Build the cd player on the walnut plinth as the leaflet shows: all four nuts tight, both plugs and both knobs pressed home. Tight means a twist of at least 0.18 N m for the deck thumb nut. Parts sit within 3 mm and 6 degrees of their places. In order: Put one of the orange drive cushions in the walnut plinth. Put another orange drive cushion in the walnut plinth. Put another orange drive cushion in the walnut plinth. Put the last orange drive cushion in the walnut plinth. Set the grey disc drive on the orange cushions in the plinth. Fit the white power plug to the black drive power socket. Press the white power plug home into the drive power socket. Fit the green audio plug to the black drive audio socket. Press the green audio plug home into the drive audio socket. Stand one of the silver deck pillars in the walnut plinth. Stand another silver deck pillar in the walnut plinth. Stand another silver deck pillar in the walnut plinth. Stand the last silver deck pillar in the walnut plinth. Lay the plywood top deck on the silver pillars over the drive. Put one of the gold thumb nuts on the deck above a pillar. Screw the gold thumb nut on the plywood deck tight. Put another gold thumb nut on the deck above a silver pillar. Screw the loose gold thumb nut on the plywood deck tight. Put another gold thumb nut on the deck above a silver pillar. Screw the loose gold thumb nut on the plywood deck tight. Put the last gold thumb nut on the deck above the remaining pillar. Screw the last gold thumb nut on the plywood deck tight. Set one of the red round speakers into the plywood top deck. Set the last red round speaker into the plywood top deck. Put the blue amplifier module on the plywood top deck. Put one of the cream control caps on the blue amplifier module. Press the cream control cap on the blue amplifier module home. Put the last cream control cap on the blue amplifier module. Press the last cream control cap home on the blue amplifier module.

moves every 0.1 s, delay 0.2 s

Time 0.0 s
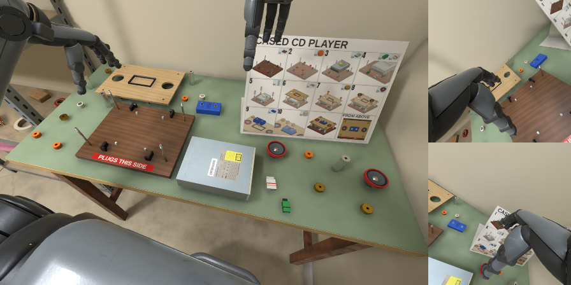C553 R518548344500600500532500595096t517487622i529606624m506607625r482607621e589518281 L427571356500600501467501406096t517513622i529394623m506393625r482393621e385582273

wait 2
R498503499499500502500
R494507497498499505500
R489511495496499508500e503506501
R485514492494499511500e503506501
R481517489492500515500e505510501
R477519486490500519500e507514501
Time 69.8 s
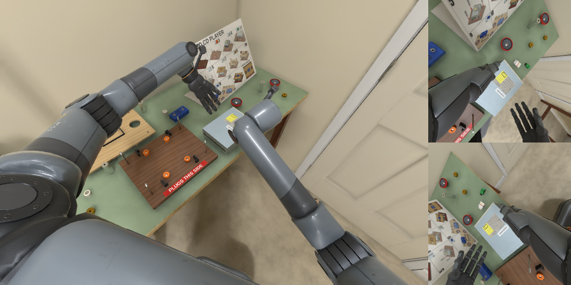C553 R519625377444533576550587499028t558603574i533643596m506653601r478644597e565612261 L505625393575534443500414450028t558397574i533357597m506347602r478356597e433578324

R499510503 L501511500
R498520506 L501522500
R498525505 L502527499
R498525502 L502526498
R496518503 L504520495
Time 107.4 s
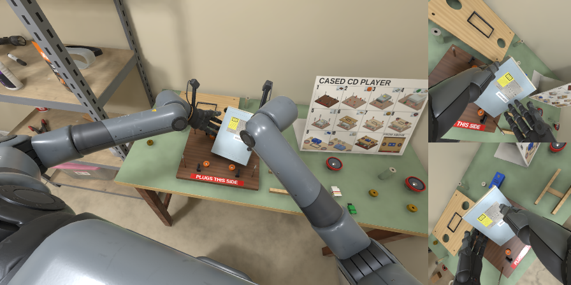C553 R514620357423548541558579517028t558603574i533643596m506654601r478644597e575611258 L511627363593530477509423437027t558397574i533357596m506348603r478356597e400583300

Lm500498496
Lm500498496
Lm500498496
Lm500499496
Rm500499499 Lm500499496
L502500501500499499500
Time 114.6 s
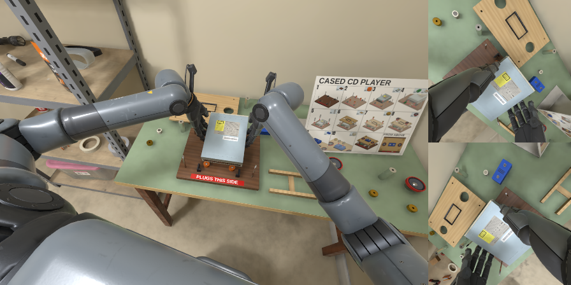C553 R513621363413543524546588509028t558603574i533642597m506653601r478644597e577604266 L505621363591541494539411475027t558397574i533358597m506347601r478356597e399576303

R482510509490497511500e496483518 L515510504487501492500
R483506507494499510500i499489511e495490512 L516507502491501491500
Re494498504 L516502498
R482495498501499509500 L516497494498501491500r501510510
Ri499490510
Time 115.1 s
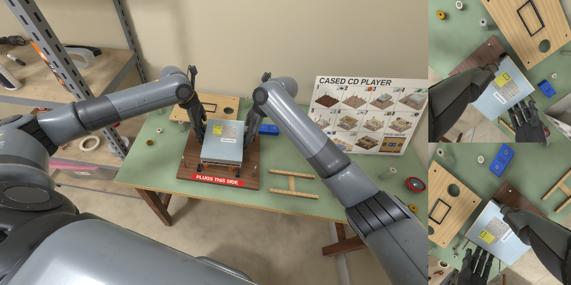C553 R512627366411543514543590495028t558603574i533642597m506653601r478644597e577595275 L504626366590542489541409493028t558397574i533357596m506347601r478356598e404577307

R482495498 L516496494
Ri499490509
hold
hold
Rr501489510
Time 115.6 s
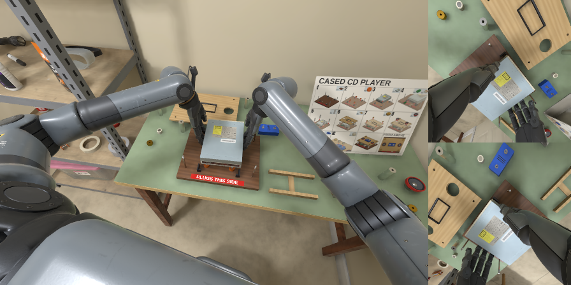C553 R512628366411543513543590495028t558603574i533642597m506653601r478644597e577595276 L504627366590542488542409493028t558397574i533357596m506347601r478356598e404578308

L516496494i498512511
R482500498503500510500 L515502493500501491500
R480508497503501510500 L514509492500502492500r501509509
R480511496503501510500 L514511492500502492500
R481507497r501489511 L515509493m500512512
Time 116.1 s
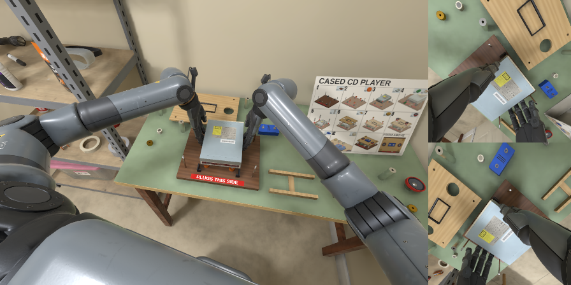C553 R511629366410542514542591496028t558603574i533642597m506653601r478644597e577595276 L503628366589543488542410491028t558397574i533357596m506347601r478356598e404578307

R482502498 L516505493
R482498499502500509500
L516497494
L516497494
Ri499491509 Lr501508508
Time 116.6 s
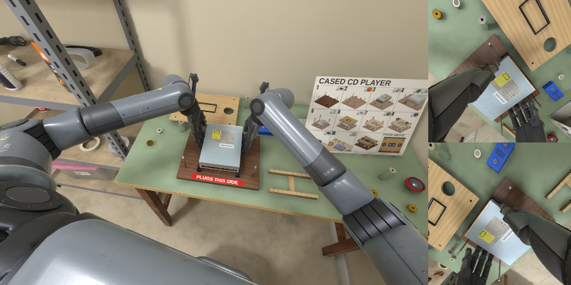C553 R511634365410541515541591496028t558603574i533642597m506653601r478644597e577598273 L503633365589544487543410490028t558397574i533357596m506347601r478356598e405580307

hold
Li498512512
R482497500502500509500 L516499495
R482500500501501509500 L515503496498502490500
R482503500i499491509 L515505496
R482503500 L516505495r501508508
R482500500m500485514 L516503495
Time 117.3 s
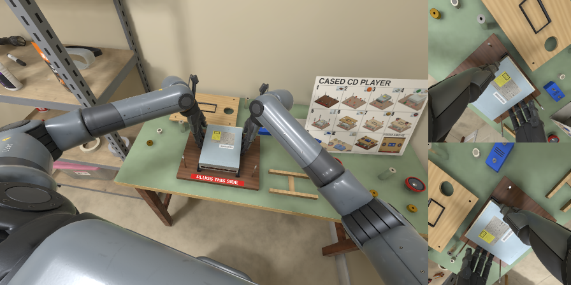C553 R511636366410542516541591495028t558603574i533642597m506653601r478644597e576598273 L503635366589543486542410490028t558397574i533357596m506347601r478356597e405580307

R482500501i499492509e499502500
Re500502500 L516503496
Lr501507507
hold
Ri499491509
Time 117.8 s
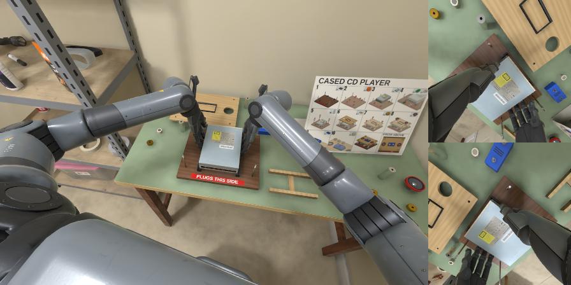C553 R511636366411542516542590495028t558603574i533642597m506653602r478644597e577597275 L503635366589544487543411490027t558397574i533358597m506348602r478357598e405581308

R483499501 Lr501506506
R487500500 L512502496
R493500499m500486513 L506502497m500511510
R498500498 L501501498r501505505
R502500498i499495504m500489510r501492508 L498501499i499509508m500509508
R503499498m500490509r501493506 L497500499i499508507m500508507
R503497498i500499500m500491508r501494506 L496498498i499507506m500505504r500500501
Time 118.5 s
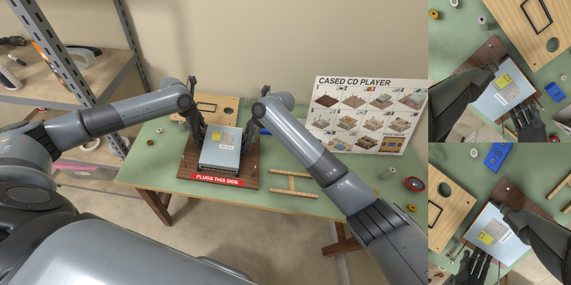C553 R513637365410541516540591496024t558603574i533639601m506649606r479640601e579598273 L501635366590542486541409490024t558397574i533361601m506351605r479360601e404581306

R503490498i500501499r501496504 L496491499i499505504m500503503r500495496
R503482499i501505495m500494505r500498502 L497483500r499495494
R503472499i501506494m500497502r500500499 L497473500i500501501m500500501
R503465499i501506494m500499501r500502498 L496465500r500498497
R502473500m500501499r499506494 L496474500i501492493
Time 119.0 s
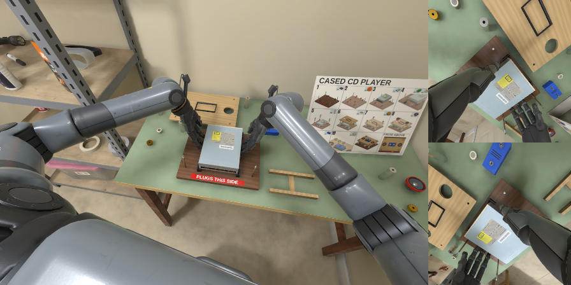C553 R516633364408536516536593496020t558603574i533637602m506643612r479635607e582598271 L498632366592537485536407491019t558397574i532367605m506355610r478357599e401579304

R501489500m500507494r499509492 L498490500i501492492m500493493r500497496
Rm500510490r499507492 Li501492492
Rm500508492 Lm500493493
Rm500505494r500501498 L501500500
Rt507496502i500497504m500501498r500500499
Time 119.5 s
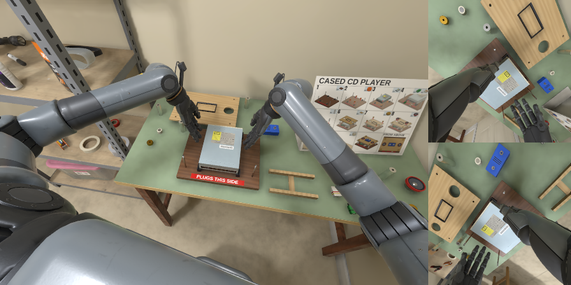C553 R517623364408534517534594496026t558603574i533643596m506648607r478643599e584596272 L497621366592536485535407491025t558397574i533359599m506350605r478359601e399575304

Rt522473517i498487514m500492508r501486510
Rt518443535i497475521m500477517r506439518
Rt489417546i497473520m500462520r508406490
Rt443408534i497475514m500464514r507418457
Rt442435517i498485508m500477506r503456451
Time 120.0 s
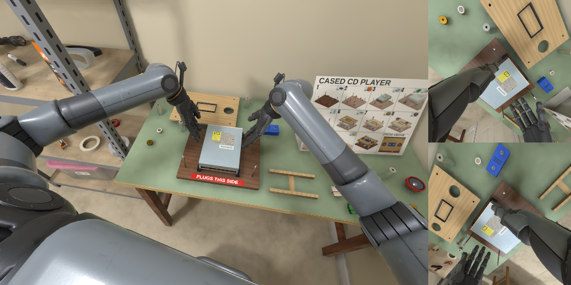C553 R517623364407534517534594497040t577581588i532632608m506644610r480623614e584596272 L497621366592536485535407491028t558397574i533357597m506347602r478359601e399575304

Rt459462501
Rr500498493
Rt494494498r500500495
R501500499t497503501i500498501m500498501 L499500500
R513501494500495498500t498510501i499493501m500492500 L494499500501504505500
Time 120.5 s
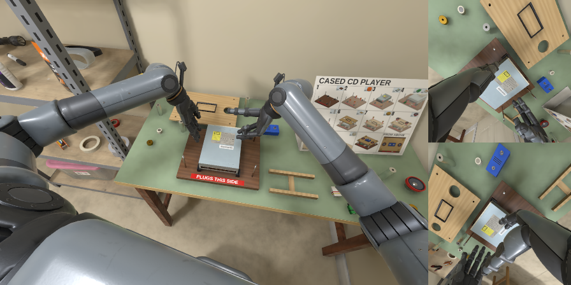C553 R517623364407534516534594497096t520488622i529607623m506608624r487540570e584596272 L497622366592536485535407491028t558397574i533357597m506347602r478359601e399575304

R528502488499488497500t499511501i499489501m500488500 L487498500502508510500
R539505484499484497500t500511501i499489501m500489500 L484497500503510513500
R544507482499482496500t500511500i499488500m500488500 L485496500504511514500
R544508481500481495500t500512500i499488500m500488500e520488495 L485496501505510515500
R541508482500481495500t500511500i499489500m500488500 L484495502505510515500
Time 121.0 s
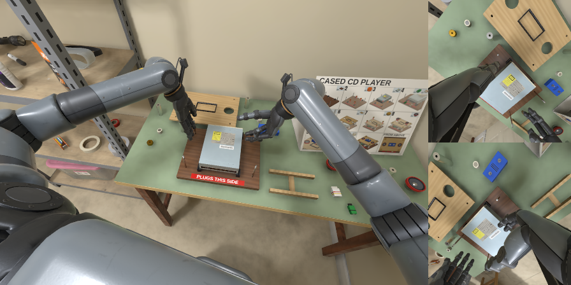C553 R527624360407538503538593501081t517499624i528596625m506597625r487540567e589595270 L492621366585547478545412485028t558397574i533357597m506347602r478359601e400572306

R539508483500481496500t500512500i499489500m500488500 L484494503506509515500
R538507484500481496500t500502500i500497500m500495500 L485493504507509515500
R537507484501481495500t501517497i499492499m500492498r500500498 L486493503507509515500
R535507484502481495500t499500500i500497500m500497500r500501500 L487492503507508514500
R534506485502481495500t499503500i500496500m500496500r500500501 L488491504508507514500
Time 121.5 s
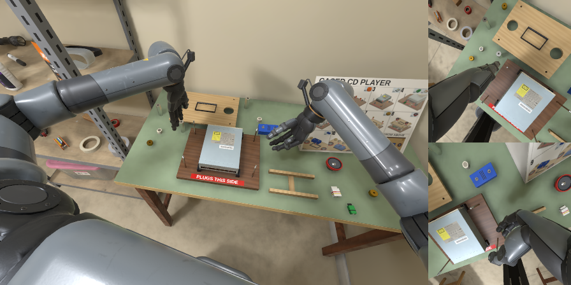C553 R550629349416546472543589516049t517515624i527580625m506580625r487540567e597589268 L483619367564571471563430467028t558397574i533357597m506347602r478359601e401566310

R533505486502482495500t501514498i499491499m500492499r500500499 L488492503508508514500
R531505486502482495500t500499500i500499500m500499500r500500501 L488492502509508514500
R529504487503482495500t500498500 L488491502509508514500
R527503488504481496500m500503501r500500501 L488491500510508513500
R525503489504481496500 L488492498510507513500
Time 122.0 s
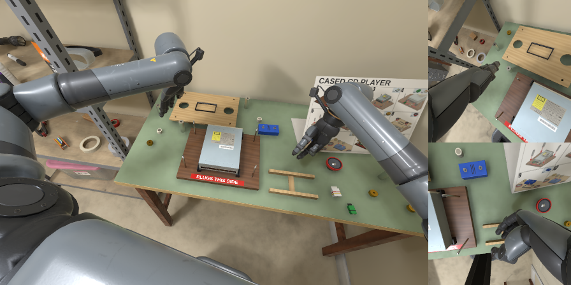C553 R569633341435555448542584535028t518527623i526571624m506572623r487540566e603585266 L475616369538589475573455448028t558397574i533357597m506347602r478359601e402562312

R523502489504482496500 L488493496510507513500
R520501490504482496500 L487494495511508512500e493489495
R518500492505482496500 L487497493511508511500
R516499493505482497500 L488500491510508511500
R514498493506482497500 L492501493506505507500
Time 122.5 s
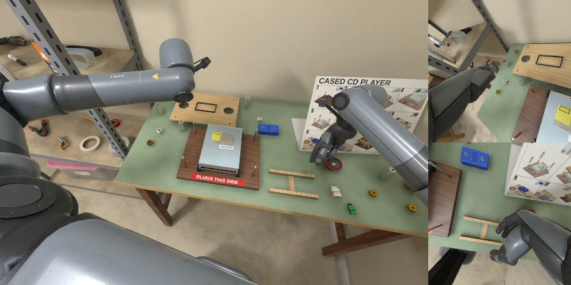C553 R584635334463565433531576557039t517519623i526575625m506575624r487540567e608582261 L466612368509599492571488430028t558397574i533357597m506347602r478359601e399557309

R513498494506482497500
R511497496506482498500e509493491 L500500500
R509497497506482498500e509493490 L501501500500500500500
R507496497507482498500
R505496497507482499500
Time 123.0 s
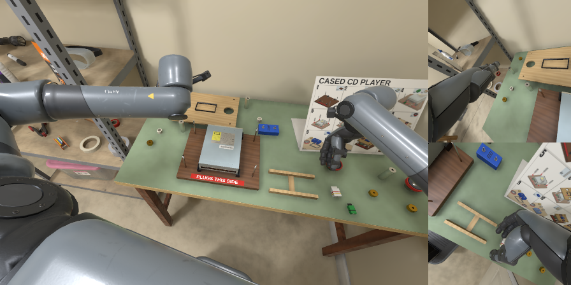C553 R592634332488573433515569571039t517519623i526575625m506575624r487540567e612580257 L463612366501600499567499426028t558397574i533357597m506347602r478359601e398556308

R504495497507483500500
R504496498507483500500 L500499500
R502496499507483501500
R501496499507483501500
R501496499508482502500
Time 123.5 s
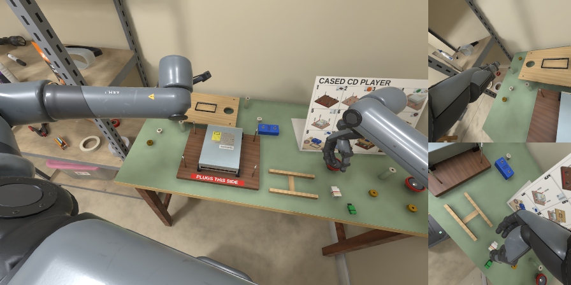C553 R596632331511582443490558581039t517519623i526575625m506575624r487540567e616578251 L464612366500600499567499426028t558397574i533357597m506347602r478359601e398556308

R501496499508482502500
R500497498507483503500
R500498498507483503500
R500499499507483504500
R500500499506483504500
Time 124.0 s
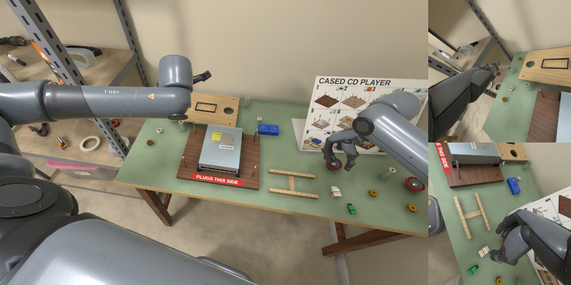C553 R596630331524589461461545580039t517519623i526575625m506575624r487540567e620576244 L463612366500600499567499426028t558397574i533357597m506347602r478359601e398556308

R501502497506483504500
R502503497506482505500
R503506496506483506500
R504507495506483506500
R506510493505482506500
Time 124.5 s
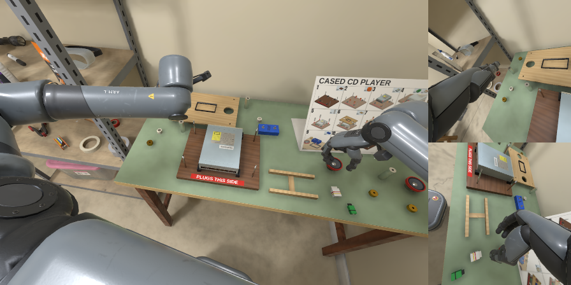C553 R597631330526595481434532568039t517519623i526575625m506575624r487540567e622576238 L464612366501600499567499426028t558397574i533357597m506347602r478359601e398556308

R508511493505482506500
R508514492504483507500
R509516491504483507500
R511518490503482507500
R512520489503482507500
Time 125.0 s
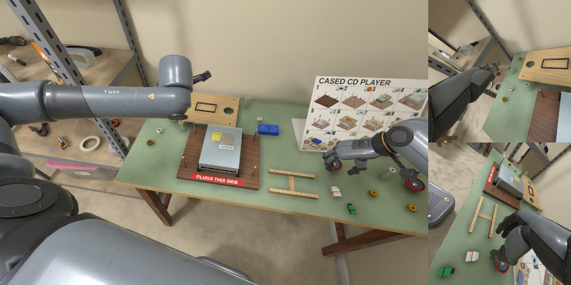C553 R600637328518598499412517545039t517519623i526575625m506575624r487540567e622577232 L463612366501600499567499426028t558397574i533357597m506347602r478359601e398556308

R513522488503482507500
R515524487502482507500
R516525487501483507500
R515525487501485506500
R510517491500490504500
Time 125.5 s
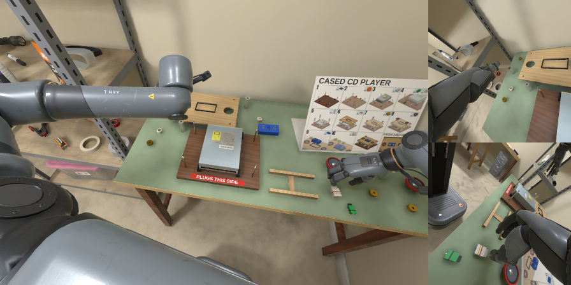C553 R607648322504600508401503513039t517519623i526575625m506575624r487540567e620581233 L463612366500600500567499426028t558397574i533357597m506347602r478359601e398556308

hold
R501500500500499500500
hold
hold
L500500500
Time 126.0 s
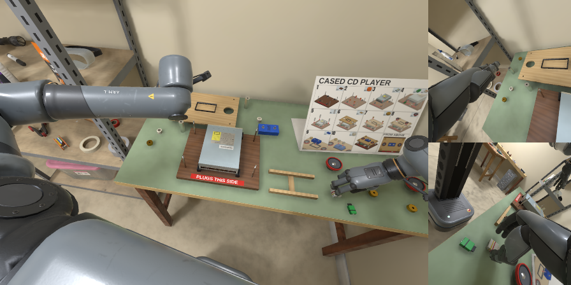C553 R611656319496600509400496498039t517519623i526575625m506575624r487540567e618584236 L463612366500600499567499426028t558397574i533357597m506347602r478359601e398556308

R500501500
R497509501500501500500
R494520501
R495525500500501500500
R497523500e495506505
R499514500
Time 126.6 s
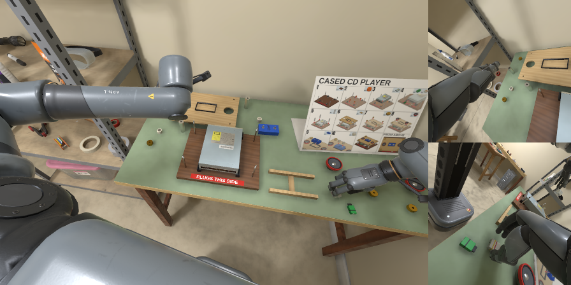C553 R610660319496600509400496499039t517519623i526575625m506575624r487540567e617586237 L463612366500600500567499426028t558397574i533357597m506347602r478359601e398556308

hold
R500505500500500500500
R500505500
Rt499501500i500498500m500499500
R500502500t499507500i499493500m500493500 L500500501
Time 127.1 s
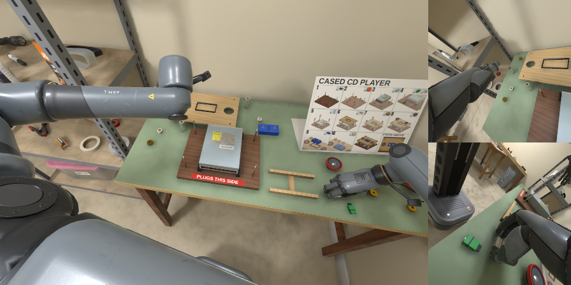C553 R609665320497600509400497500039t517519623i526575625m506575624r487540567e616588239 L464612366501600500567499426028t558397574i533357597m506347602r478359601e398556309

R499500500t499508500i499491500m500491500
R499499500t501517497i499493499m500493498r500500499
Rt504536487i499483495m500484494r500500497
Rt507549473i498475490m500476488
R500500499t505541479i498476491m500478490r500500497 L500500499
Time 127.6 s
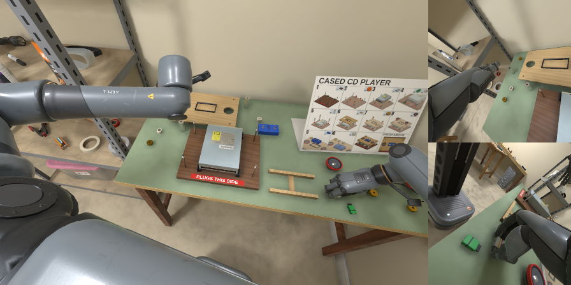C553 R609665319497600509400497500024t517526623i525567625m506567624r487540567e616588238 L463612366500600499567499426028t558397574i533357597m506347602r478359601e397556308

Rt504534484i498479492m500481492r500500497 L501500500
Rt505530487i498481494m500482493r500500497 L501500500
Rr500500497
Rt504529487i499482494m500484493r500500497
Rt503528489i499483495m500485494
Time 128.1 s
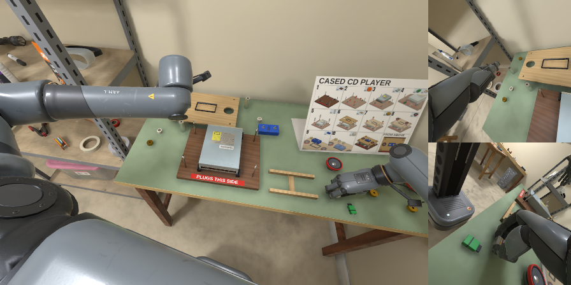C553 R609665319497600509400497500019t516531622i525567624m506567624r487540562e616588238 L463612366500600500567499426028t558397574i533357597m506347602r478359601e398556308

Rt503526490i499484495m500486495r500501497
R499499500t503524491i499485495m500487495
R494489501t503524491i499486495
R487476501500501500500t503523492i499487496m500488495r500501499
R471475501t503524491
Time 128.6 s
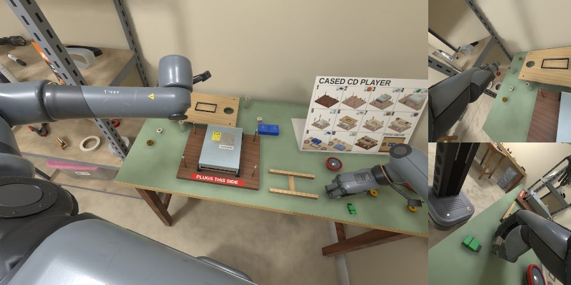C553 R609665319497600509400497500019t517530623i525567624m506566624r487541558e616588238 L463612366500600499567499426028t558397574i533357597m506347602r478359601e398556308

R454484501500502500500t503525490i499486495m500487494r500501499
R446491501500502500500t503526490
R444494502500502500500t503528489i499484495m500486494 L499500500
R443496502500502500500t503530487i499483495m500485494e497505500
R444497501500502500500t504531487e496506503
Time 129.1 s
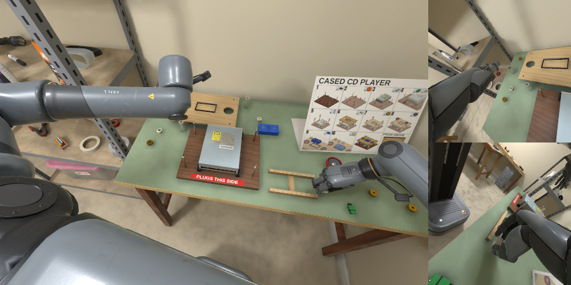C553 R591655319497600509400497502019t517530623i525567624m506566623r486542556e618586233 L463612366500600499567499426028t558397574i533357597m506347602r478359601e398556308

R445497499500502500500i499483494e494509504
R444498499501502501500t504530487e492511505
R444499499501502500500t503529488i499484494m500486494
R445498499500503500500t503528489i499485495 L501500500
R445498500500503500500
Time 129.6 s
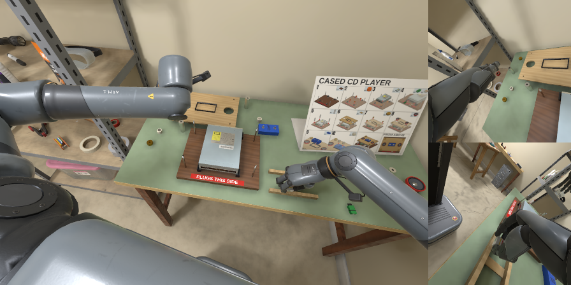C553 R560653319498600509400497506019t517530623i525566624m506566624r486543556e615591234 L463612366500600499567499426028t558397574i533357597m506347602r478359601e398556308

R444499502500502500500
R444499505501503500500
R445498507501503500500
R451497508501503500500t504533485i499482494m500484493
R460497509t505536483i498480493m500482492
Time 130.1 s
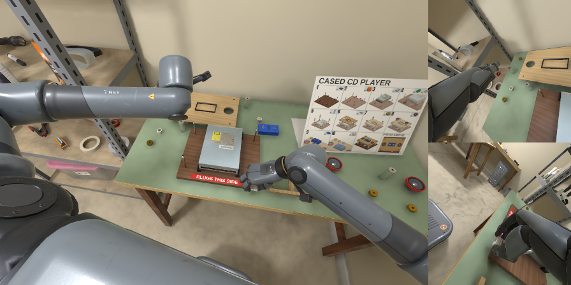C553 R530653319499600509401498511019t516530623i525566624m506566624r486543556e606599243 L463612366500600500567499426028t558397574i533357597m506347602r478359601e398556308

R476499506500501500500t505538481i498479492m500481491 L500500500
R491500502t505533485i499482494m500483493
Rt503526490i499485496m500487495
Rt503524491i499486496m500488495
Rt503523491
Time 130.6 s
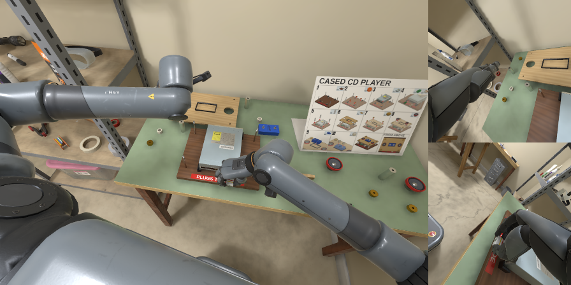C553 R512652322500600509401498514019t516531622i525566624m506566624r486543556e596604251 L464612366501600499567499426028t558397574i533357597m506347602r478359601e398556308

Rt503522492i499487496m500489496
Rt503521493i499488496 Lm500498498
Lt507505502i500503504m500500499
Lt522527516i498513513m500509508r502514510
Lt518556535i497523520m500525518r506562518
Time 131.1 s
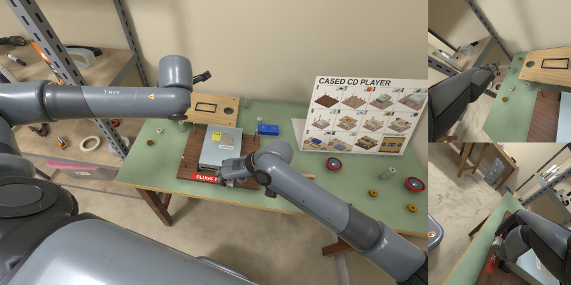C553 R512652323499600509401498514020t517530623i525566624m506566624r486543556e596604251 L463612366500600499567499426028t558397574i533357597m506347602r478359601e398556308

Lt490582546i497530522m500539520r508595490
Lt444592535i498521514m500536514r507583457
Lt445567517i498516508m500523506r503543452
Lt458539501i499507503
hold
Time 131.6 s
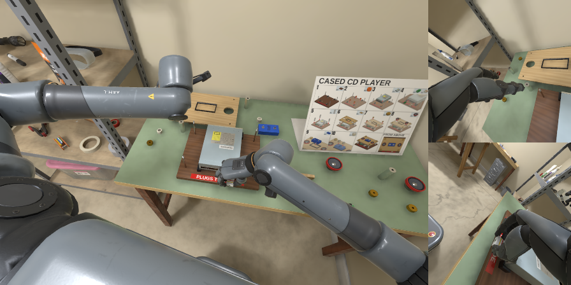C553 R512652323499600509401498514020t517529623i525566624m506566624r486543556e596604251 L463612366500600499567499426072t560474621i530387620m506384623r487450598e398556308

Lt492506498r500500495
Rt503526490i499487496m500488495
Rt503528489i499486495 L501500500
Rt503530489i499483495m500485495 L510508501499505499500
Rt503530488m500485494 L523518502498511498500
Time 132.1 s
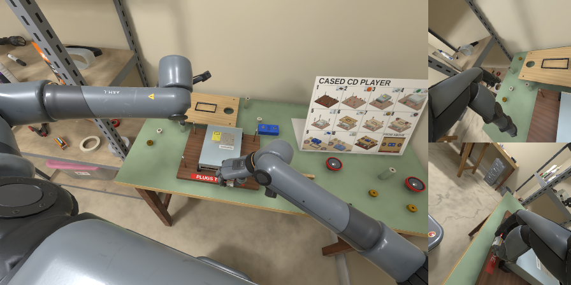C553 R512652323499600509401498514020t517530623i525566624m506566624r486543556e596604251 L463612366500600499567499426096t517513622i529396624m506393625r487460568e398556308

L533526503497514498500
Rt503528489i499484495m500486494 L538528505496516498500
Rt503525491i499485495m500487495 L541527507496517497500
Rt503523492i499486496m500488495 L542525508496518497500
Rt503522493i499487496m500488496 L543523508496518498500e526514514
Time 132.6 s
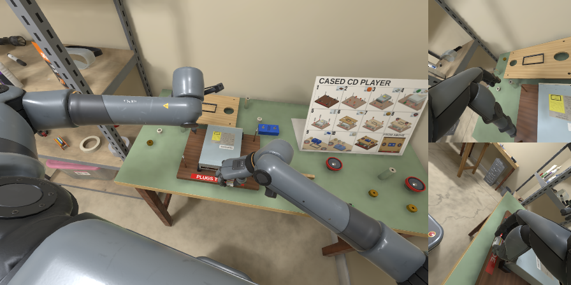C553 R512652323499600509401498514019t516530623i525566625m506566624r486543556e596604251 L476622367502600494551494414096t517513622i529396624m506393625r487460567e404564313

Rt503521493i499488496m500489496 L544521508496517498500
L544518508495517498500
Rt502520494i499489497m500490497 L543517508495518498500
Rt502521493m500490496 L541515508495517499500
L539513506495517499500
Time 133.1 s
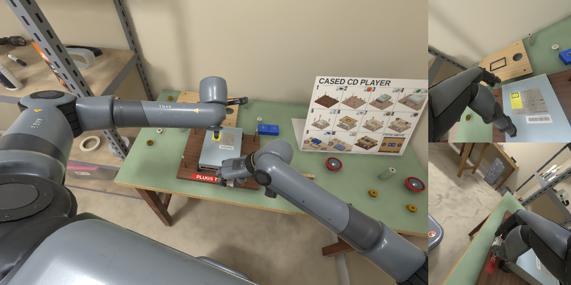C553 R512652323499600509401498514020t517529623i525566624m506565624r486543556e596604251 L500634372502599484520484403096t517513622i529396624m506393625r487460567e419573320

L534509504494517499500
L527506501494516500500
L516503499496510500500e514497505
hold
hold
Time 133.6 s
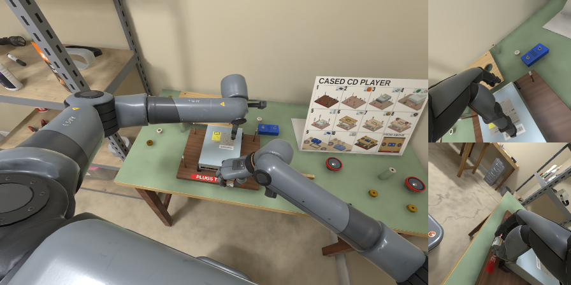C553 R512652322499600509401498514020t517529623i525566625m506565624r486543556e596604251 L519640374496596474489473404096t517513622i529396624m506393625r487460567e435576325

R499499500 L499500500500500499500
hold
hold
R501503503500499501500 L502512500
R501505506501497502500 L502524499
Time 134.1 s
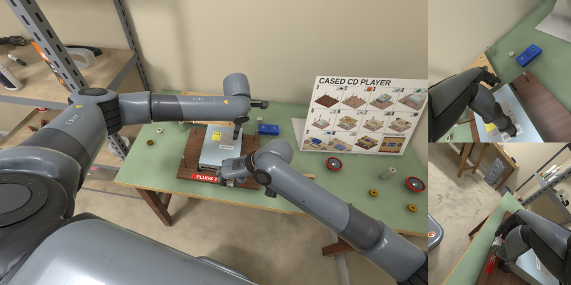C553 R512652323499600509401498514020t517529623i525566625m506565624r486543556e596604251 L520640374496596472486472405096t517513622i529396624m506393625r487460567e436575326

R501506508501496501500 L501526498
R501505508500496501500 L501520497
R501503506 L499513497
R501501505 L499507497
R500501503 L500503498
